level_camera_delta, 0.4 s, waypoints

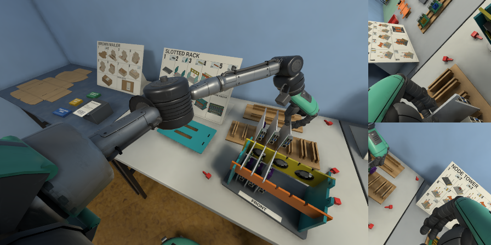R 464 161 33, 0 100 0, 45 0 89, 12, tips 15 34 125, 24 60 126, 6 61 125, -10 40 66, -21 39 60. L 352 369 357, 3 98 19, -89 -6 46, 0, tips 15 -41 124, 23 -55 126, 6 -54 126, -10 -40 64, -21 -39 58. Base. Head 28 37. Camera 1290, -4 69 72, 100 6 0

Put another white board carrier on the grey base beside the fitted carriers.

R500500500500500500501t500500500i499500500m500500500r500500500l500500500 L500481500t502485494i498508497m499509496r500500496l501499497
